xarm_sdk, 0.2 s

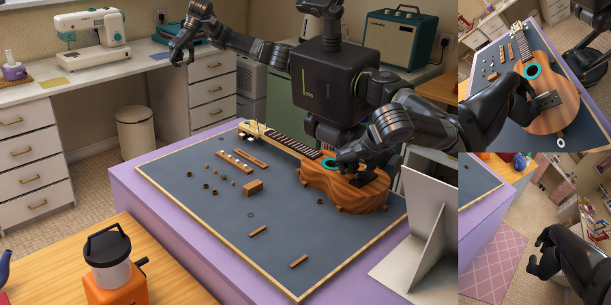R 424 -386 181, 0 0 -100, 100 0 0, 10, tips 18 29 107, 18 65 107, 6 44 74, -10 40 66, -22 39 59. L 423 399 84, -18 11 -98, -7 99 12, 0, tips 17 -38 106, 19 -52 108, 7 -45 63, -10 -42 56, -22 -42 51. Base. Camera 1245 870 686, -55 -66 -51, -77 64 -1
right.set_servo_cartesian([424.3, -385.5, 181.4, 180.0, -0.1, 90.3])
right.set_gripper_position(88)
right.move_thumb(17.6, 29.4, 106.6)
right.move_index(17.5, 65.0, 107.4)
right.move_middle(6.5, 43.6, 73.8)
right.move_ring(-10.0, 40.0, 65.8)
right.move_little(-21.5, 39.4, 59.3)
left.set_servo_cartesian([422.9, 398.5, 83.9, 172.9, -9.7, -174.8])
left.set_gripper_position(0)
left.move_thumb(17.3, -37.9, 105.9)
left.move_index(19.1, -52.2, 108.1)
left.move_middle(6.5, -45.2, 62.6)
left.move_ring(-9.9, -42.2, 56.0)
left.move_little(-21.7, -41.8, 50.8)
base.move(0.0, 0.0, 0.0)

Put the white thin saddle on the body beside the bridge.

right.set_servo_cartesian([424.3, -385.5, 181.5, 180.0, -0.1, 90.3])
right.set_gripper_position(93)
right.move_thumb(17.7, 28.9, 106.0)
right.move_index(17.4, 64.8, 107.4)
right.move_middle(6.5, 43.8, 73.4)
right.move_ring(-10.0, 39.9, 65.7)
right.move_little(-21.2, 39.4, 58.6)
left.set_servo_cartesian([423.7, 397.8, 83.1, 175.1, -9.7, -174.7])
left.move_thumb(18.1, -44.6, 102.4)
left.move_index(20.5, -44.6, 103.2)
left.move_middle(6.5, -44.8, 63.0)
left.move_ring(-10.0, -42.4, 55.9)
left.move_little(-21.4, -41.8, 50.7)
base.move(-0.1, -0.1, 0.0)
